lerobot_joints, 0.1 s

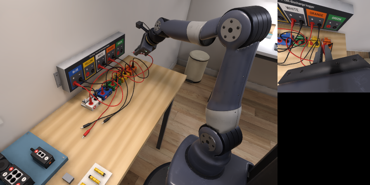R joints 30 19 86 20 37 114, 553 -233 182, 63 -13 -76, 28 -88 38, 10. Torso joints 361. Base. Camera 146 486 625, 35 -67 -66, -86 -51 7
{"j1.pos": 30.2, "j2.pos": 19.0, "j3.pos": 86.3, "j4.pos": 19.8, "j5.pos": 37.4, "j6.pos": 113.5, "grip.pos": 9, "t1.pos": 361.2, "forward.pos": 0.0, "left.pos": 0.0, "turn_left.pos": 0.0}

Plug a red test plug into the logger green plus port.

{"j1.pos": 27.2, "j2.pos": 25.8, "j3.pos": 80.5, "j4.pos": 10.2, "j5.pos": 31.4, "j6.pos": 127.5, "grip.pos": 0, "t1.pos": 361.2, "forward.pos": 0.0, "left.pos": 0.0, "turn_left.pos": 0.0}
